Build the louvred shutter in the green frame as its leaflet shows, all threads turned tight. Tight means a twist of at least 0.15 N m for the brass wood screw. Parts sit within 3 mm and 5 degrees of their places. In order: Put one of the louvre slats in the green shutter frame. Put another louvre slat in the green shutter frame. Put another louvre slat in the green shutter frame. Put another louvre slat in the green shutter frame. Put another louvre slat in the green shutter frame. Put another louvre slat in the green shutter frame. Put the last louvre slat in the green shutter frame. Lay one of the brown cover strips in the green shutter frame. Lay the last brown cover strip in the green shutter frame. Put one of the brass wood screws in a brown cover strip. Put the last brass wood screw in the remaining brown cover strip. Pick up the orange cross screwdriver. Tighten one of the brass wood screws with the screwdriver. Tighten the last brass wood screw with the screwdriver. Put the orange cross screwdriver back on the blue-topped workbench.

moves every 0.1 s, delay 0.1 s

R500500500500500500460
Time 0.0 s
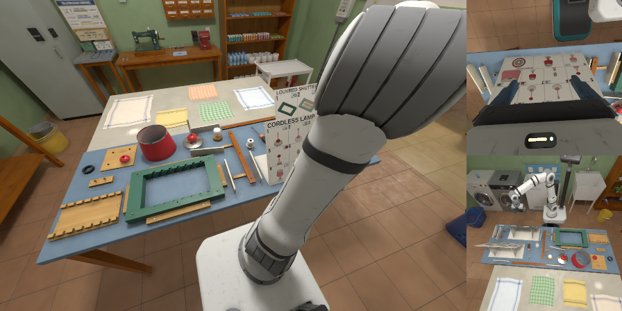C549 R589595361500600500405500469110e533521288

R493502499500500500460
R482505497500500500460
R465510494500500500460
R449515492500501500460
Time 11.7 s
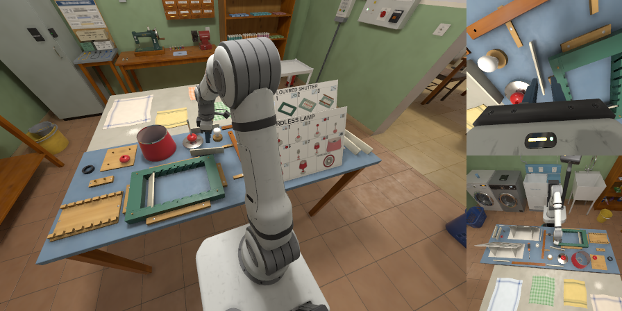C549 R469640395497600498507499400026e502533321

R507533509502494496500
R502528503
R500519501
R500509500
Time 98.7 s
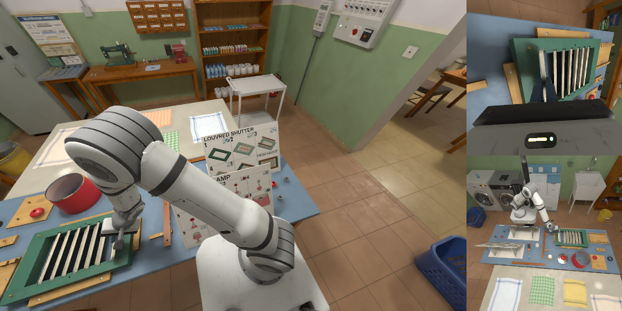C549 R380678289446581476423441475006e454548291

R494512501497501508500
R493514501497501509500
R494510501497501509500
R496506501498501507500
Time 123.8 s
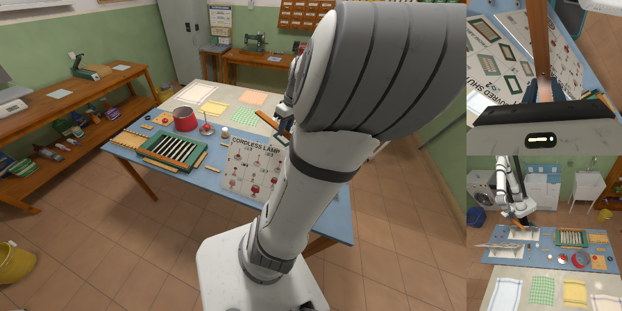C549 R550608370501600500415500448027e527520284

B473495633
B476501624
B475498627
B473494624
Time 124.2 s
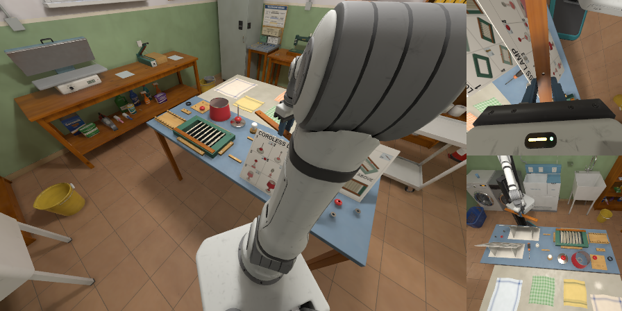C549 R550609369501600499415501448027e529519283

B477498615
B480503608
B478498603
B478496597
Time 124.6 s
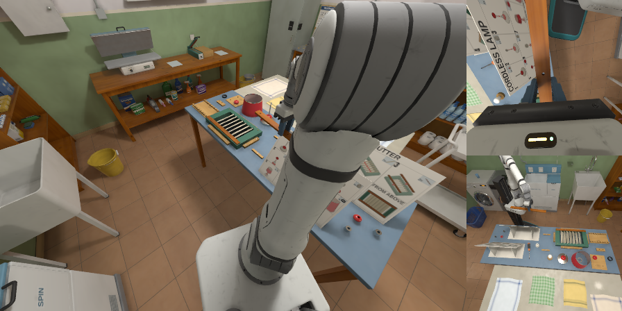C549 R550608370501600499415501448027e528519284

R510499497 B481501588
B483501587
B483497581
B486499575
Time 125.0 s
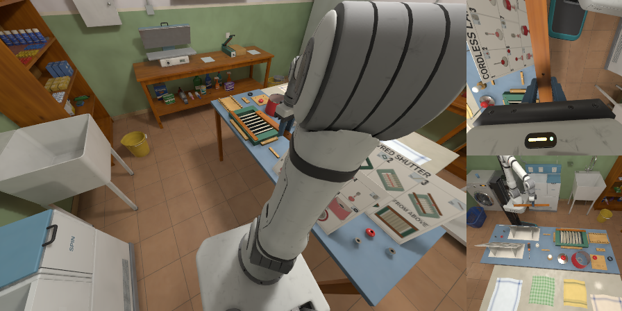C549 R549608370501600500415501448027e526520285

B489502564
R493501503 B489500556
B491499548
B495500539
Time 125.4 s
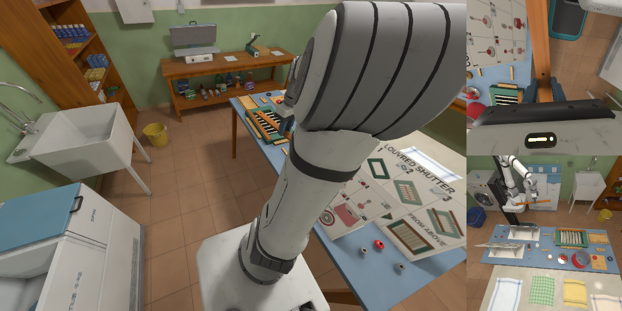C548 R549608370500600500415500448027e524520285

R498500501 B497501530
hold
R504499499 B500500511
B505500506
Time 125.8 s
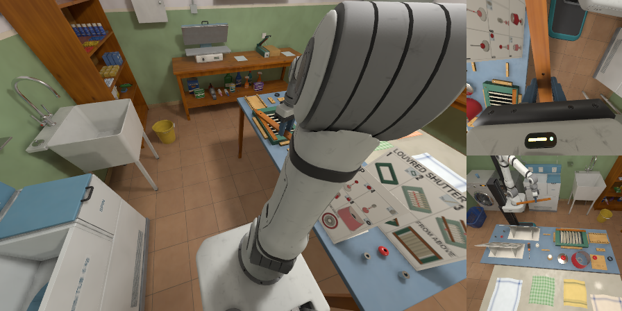C548 R549608370500600500415500448027e524520285

B509500502
B514500499
B518500495
B522500492
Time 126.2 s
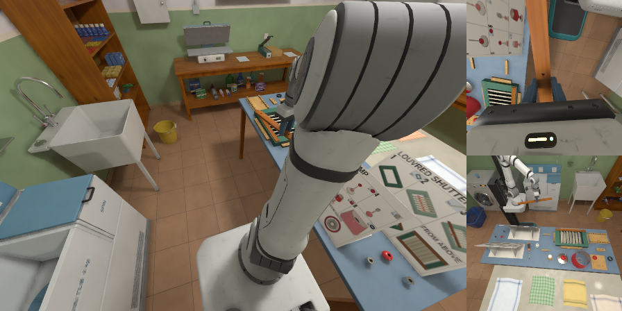C549 R549608370500600500415500448027e525520285

B526500488
B530499484
B534499480
B537498477
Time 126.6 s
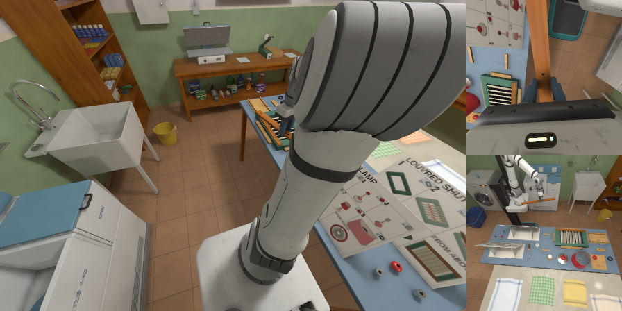C549 R550608370500600500415500448027e525520285

B541498475
R501500500 B544497474
B547497473
R500501501500501500500 B549497473
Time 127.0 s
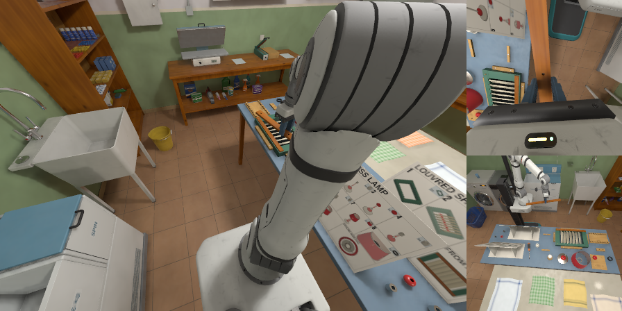C549 R550608370500600500415500448027e525520285

R500500500 B552496474
B554496474
B556496476
B557496477
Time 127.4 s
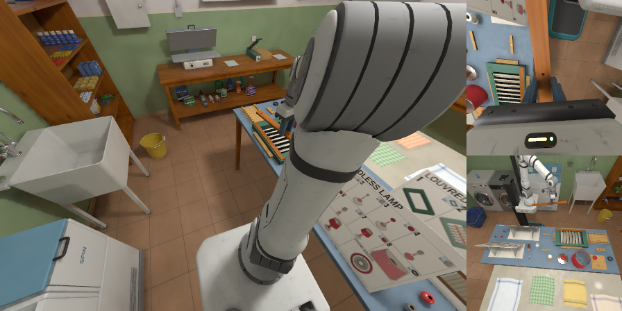C549 R550608370500600500414500448027e525520284

R500500500 B558496478
B559495479
B560495481
B560496484
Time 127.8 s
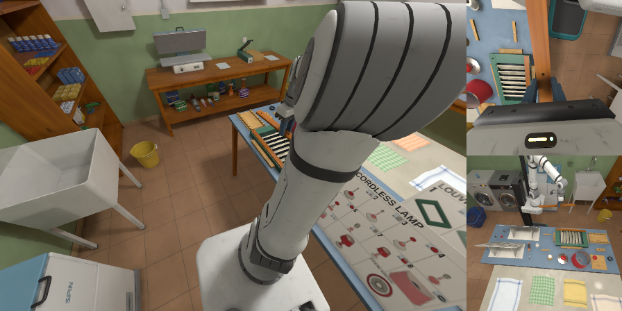C549 R550608370500600500414500448027e525520284

B560496486
B559496488
R500500500 B558496489
B558496490
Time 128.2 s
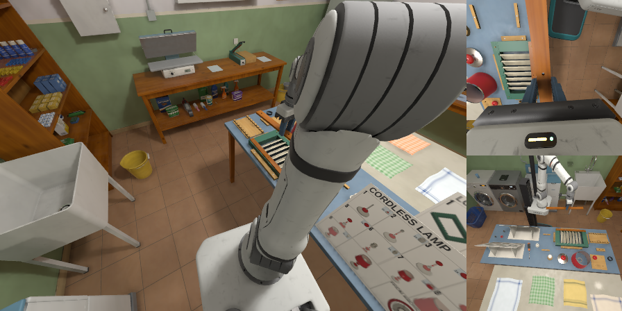C549 R550608370500600500414500448027e525520285

B556496489
B555496490
B553496491
B551496492
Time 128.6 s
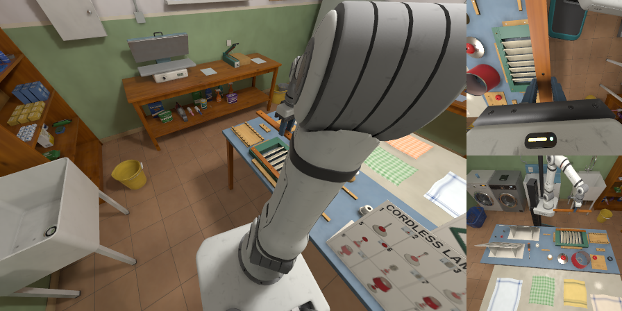C549 R550608370500600500414500448027e525520285

B548496491
B546496492
B543496493
B540496494
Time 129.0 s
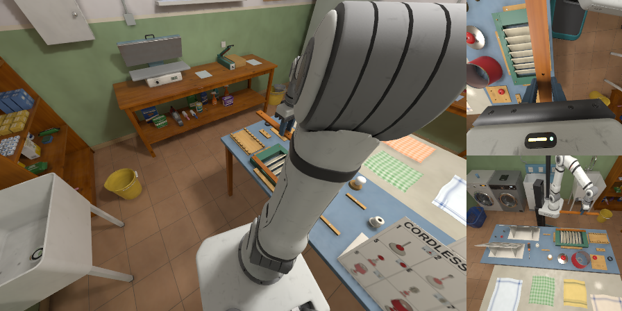C549 R550608370500600500414500448027e525520285

B537496496
B534496498
B530496500
B525496502
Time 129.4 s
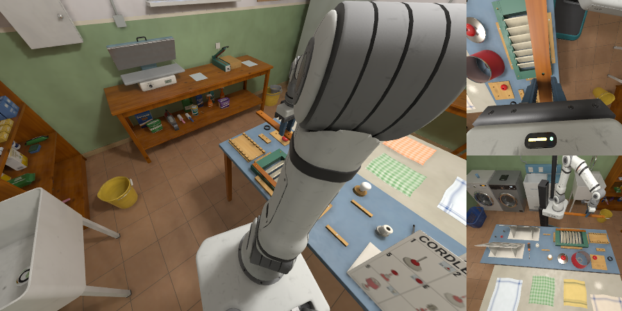C549 R550609370500600500414500448027e525520284

B521496502
B518496502
B514495501
B509495501
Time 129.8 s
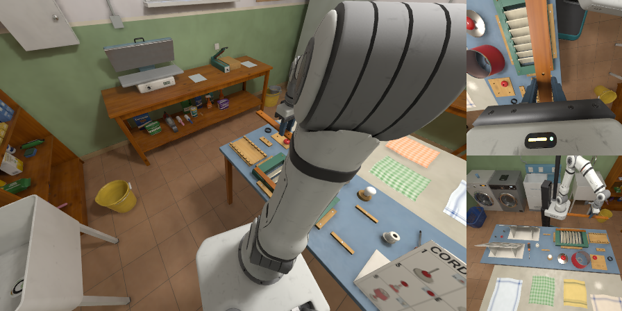C549 R550609370500600500414500448027e525520284

B505495501
hold
hold
R507509500 B500500500
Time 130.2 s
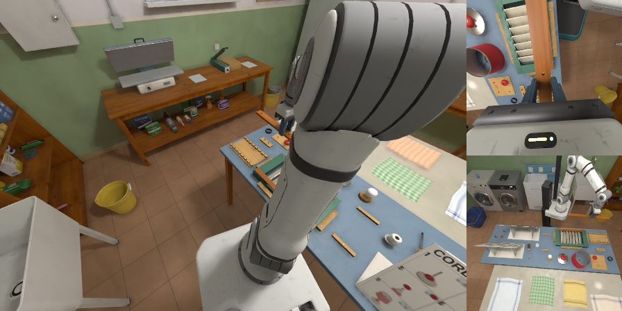C549 R550608370500600500414500448027e525520285

R515521501500499500500
R526537501
R533548503500498500500
R538556503500498500500
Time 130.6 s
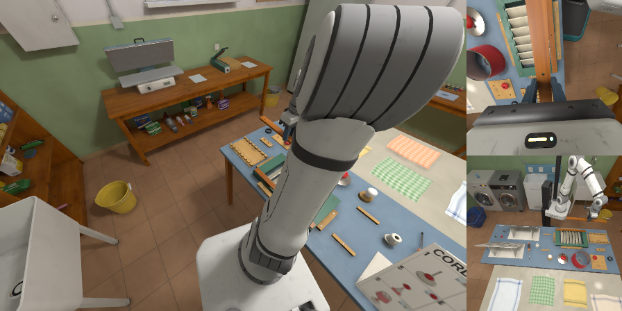C549 R559622370500600500415500447027e529521292

R541559502500498499500
R542560501500498499500
R542561502500498499500
R542560502501498500500
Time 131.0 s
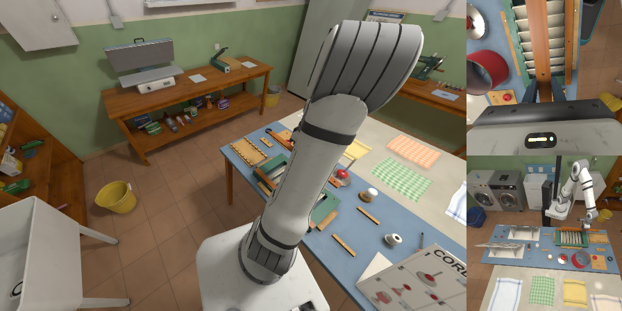C549 R575646371500600499417500445027e541527308

R540558502501498500500
R532550501500498499500
R521542501
R511532502
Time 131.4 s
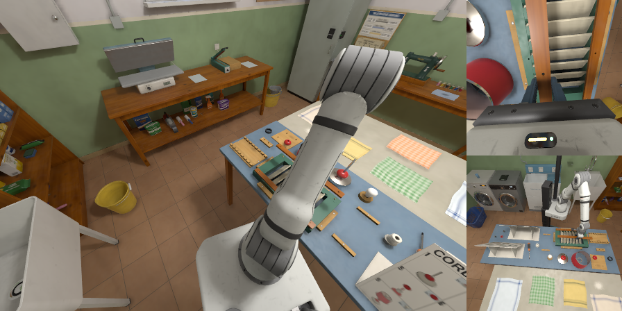C549 R588667371500600500418500443027e554537321

R504524501
R501513500
R500505500
hold
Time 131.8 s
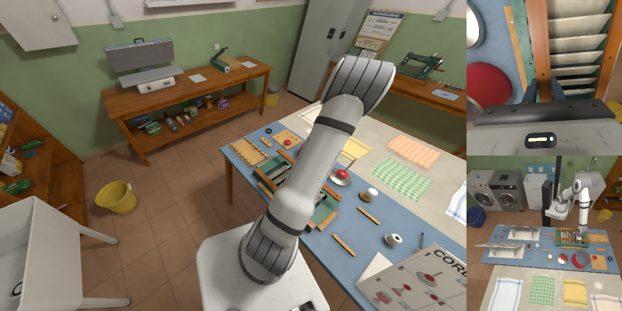C549 R589674371500600500418500443027e557541325

R500500500
hold
hold
R508505504500499501500
R516510508
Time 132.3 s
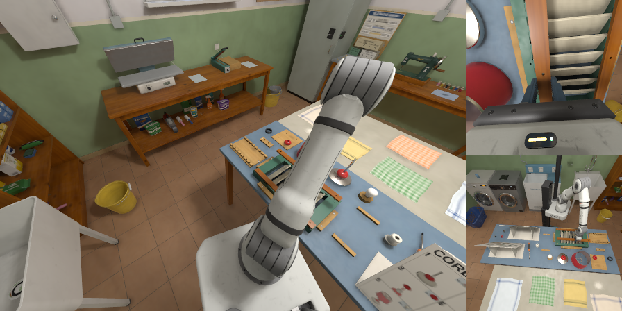C549 R590674372500600500418500442027e558541326

R519515510500500501500
R516516508
R510517505
R505517503
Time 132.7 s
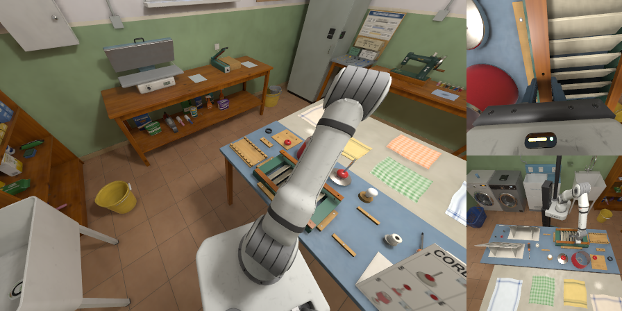C549 R597681375499600500418499442027e564548330

R502514501
R501510501
R501506499
R501504499
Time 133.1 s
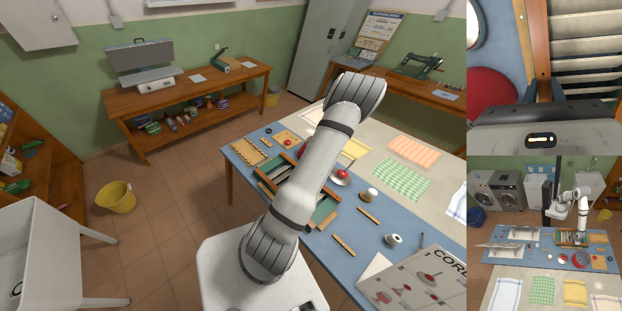C549 R597686375499600500418499442027e565551332

hold
R500501501
R500500502
R499500502
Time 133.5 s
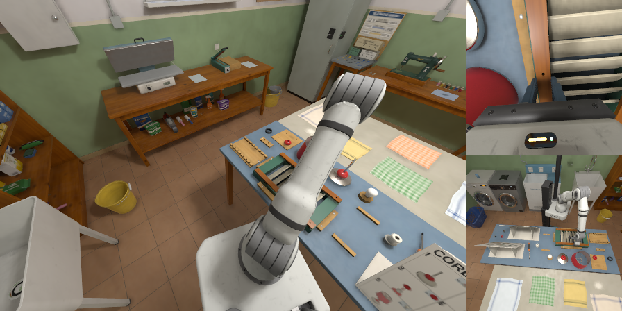C549 R597686376499600500418499442027e566551333

R498500501
R497501499
R498501498
R500501497
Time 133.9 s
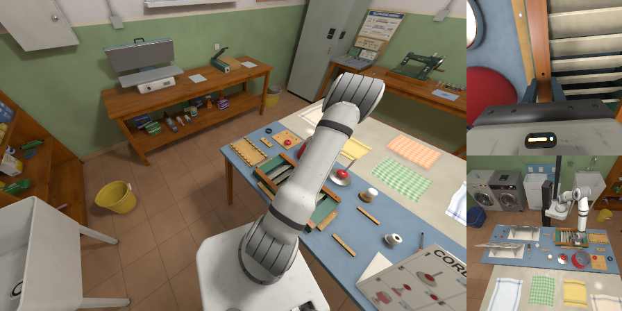C549 R597686376499600500418500442027e565551333

R501502499
R501503500
R501504501
R501505501
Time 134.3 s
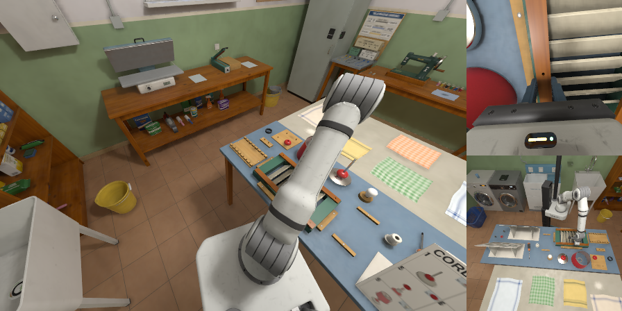C549 R597687376499600500418499442027e566551333

hold
hold
R501502501
R501499500
hold
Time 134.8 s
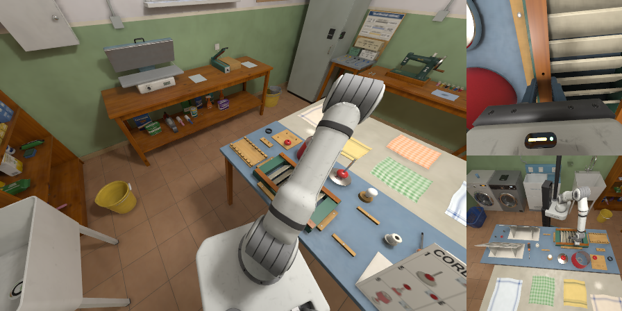C549 R597687376499600500418499442027e566551333

hold
hold
R500500501
R500501501
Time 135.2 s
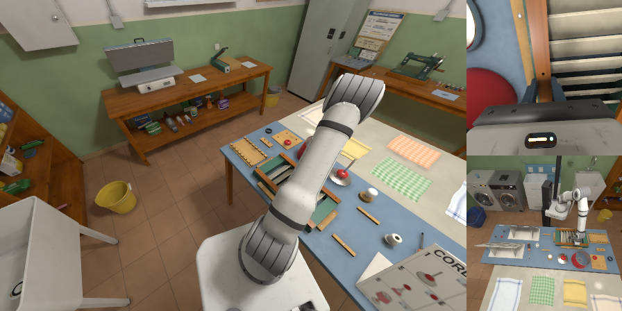C549 R597687375499600500418499443027e566551333

R500503500
R500503500
R500504500
R500503500
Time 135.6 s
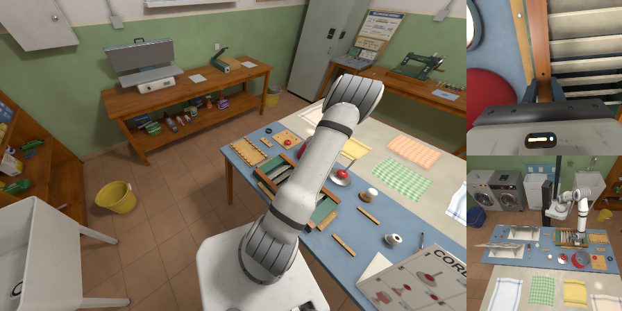C549 R597688376500600499418499442027e566552334

R500503500
R500503500
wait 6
R500503499
R499502499
R498503500
R499503501
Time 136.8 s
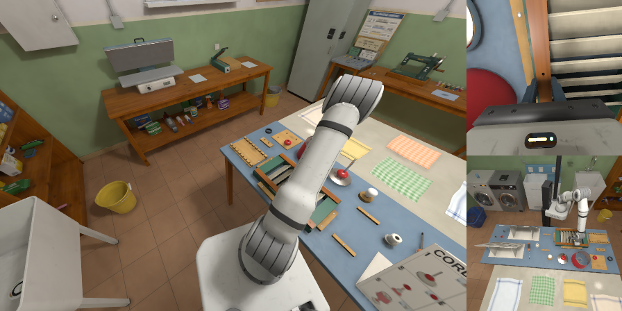C549 R597688375500600500418500442027e566552334

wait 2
R499503502
R500503502
R501502502
R501503501
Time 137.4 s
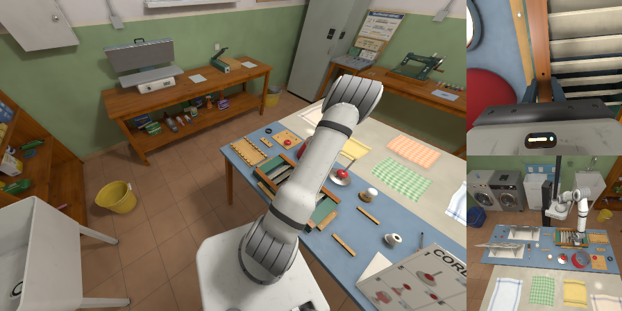C549 R597688376499600500418499442027e566552334

hold
R502503501
R502502500
R502503499
R501503498
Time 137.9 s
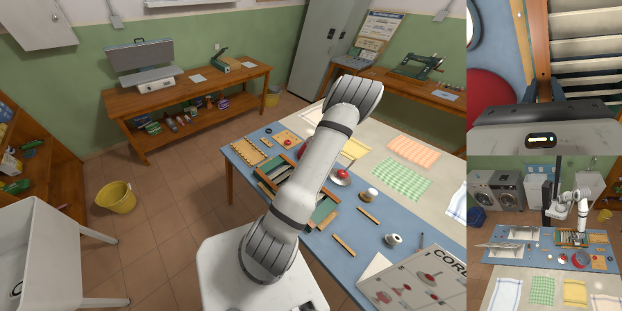C549 R598688376499600500418499442027e567552334

hold
R501502498
R500502498
R499503497
R498503498
R498503499
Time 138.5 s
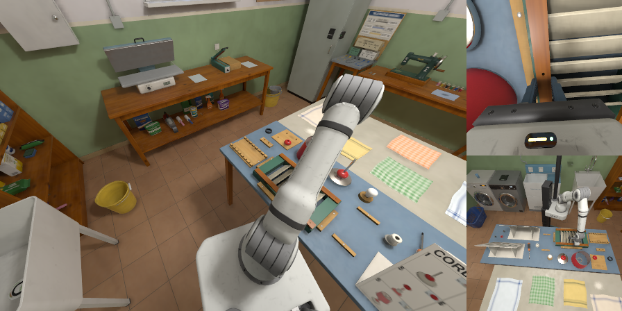C549 R597688375500600500418500442027e566552334

R497503499
R496503499
R496503501
R497503502
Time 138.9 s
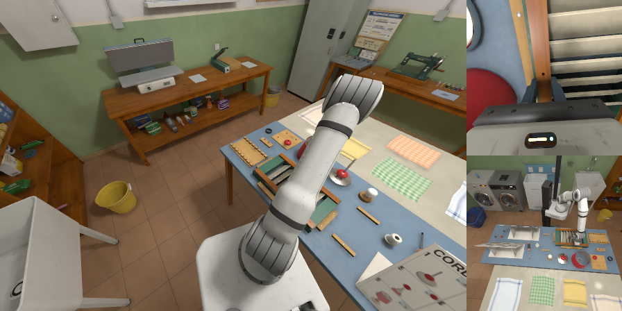C549 R597688376500600500418500442027e566552334

hold
R498503502
R499503503
R501503503
R501503504
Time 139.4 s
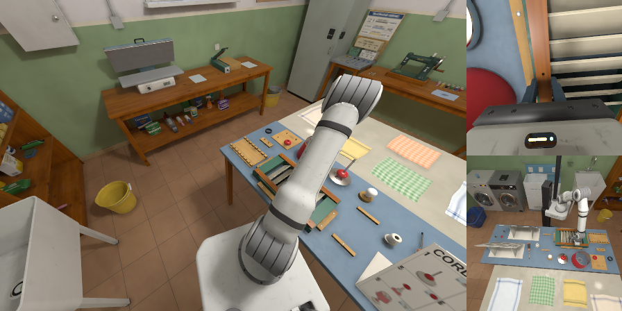C548 R597688376500600500418499442027e566552335

R502503504
R504503504
hold
R504502502
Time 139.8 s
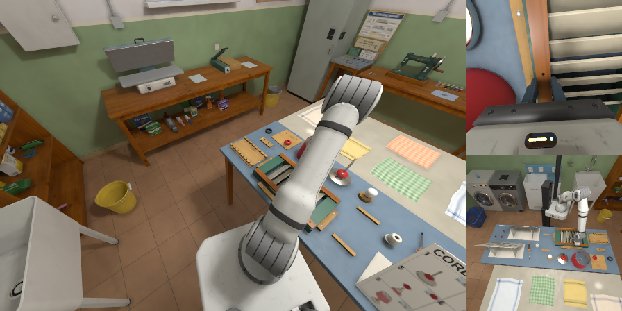C548 R597688376499600499418499442027e567553335

R502502500501499499500
R501502499
R499502498501498500500
R498503498
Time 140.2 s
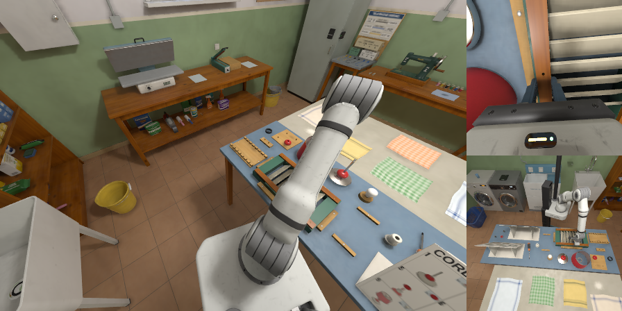C549 R597688376500600500419500442027e566552334

R498503499500500500500
R498503499499501500500
R498503499499502500500
hold
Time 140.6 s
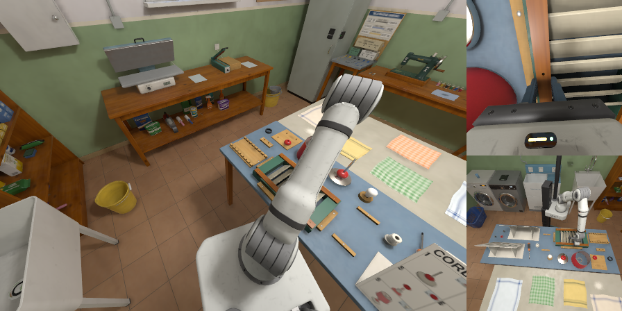C549 R597688376500600500418500442027e566552334

R499503499500502501500
R499503498
R499503497
R499503496
R500503495
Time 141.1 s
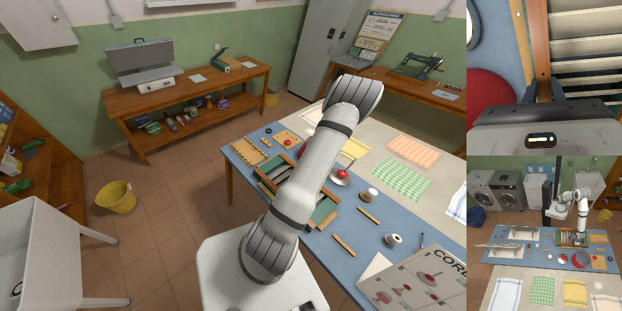C549 R597688375500600500418500443027e566552333

R500503494
R499503494
R498503494
hold
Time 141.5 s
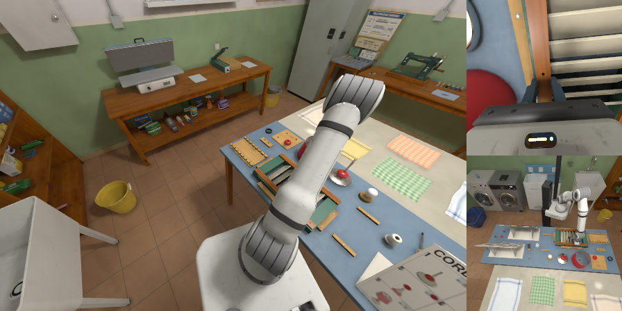C549 R597688375500600501418500443027e566552333

R497504494
hold
R497504497499500500500
R498504498
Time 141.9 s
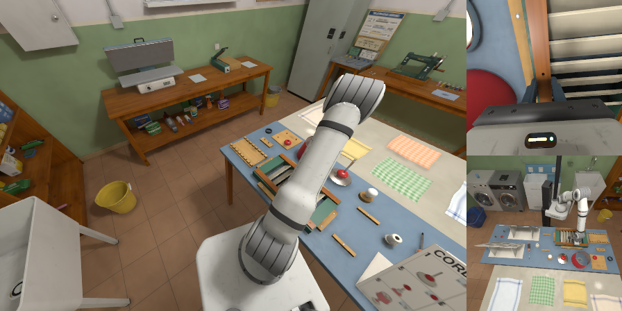C549 R597688375500600501418500443027e566552333

R498505499499499500500
R498504499500499500500
hold
R498504499500499500500
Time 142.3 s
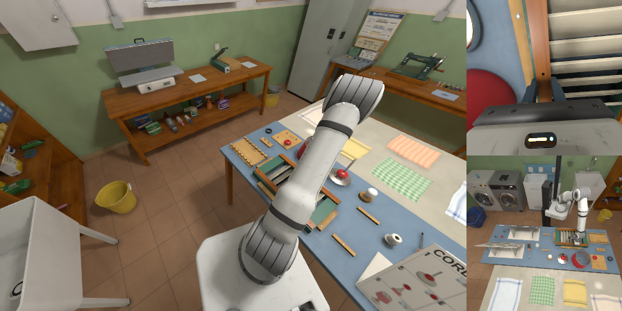C549 R597688375500600501418501443027e566552333

hold
R498503499
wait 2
R494502501
R493501501
R493500501
